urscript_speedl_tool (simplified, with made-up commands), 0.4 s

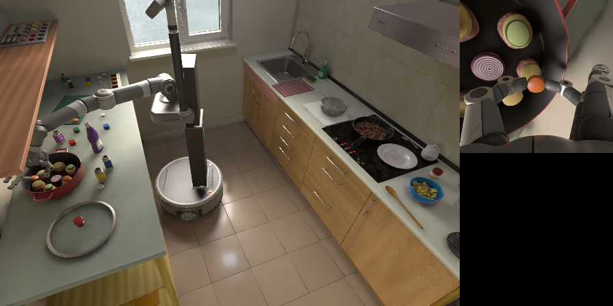R -1007 1045 914, -29 90 -31, -58 -43 -69, 30, tips 0 -28 158, 30 111 168, 0 25 160, -30 110 168. Base. Camera 1122, 0 68 73, 100 0 0

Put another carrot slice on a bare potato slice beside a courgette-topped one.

speedl(in_tool([0.000, -0.021, 0.050, 0.01, 0.01, 0.02]), a=5)
rq_move(229)
set_thumb([0.000, 0.000, 0.000])
set_index([0.000, 0.000, 0.000])
set_middle([0.000, 0.000, 0.000])
set_ring([0.000, 0.000, 0.000])
set_base([0.000, 0.000, 0.000])
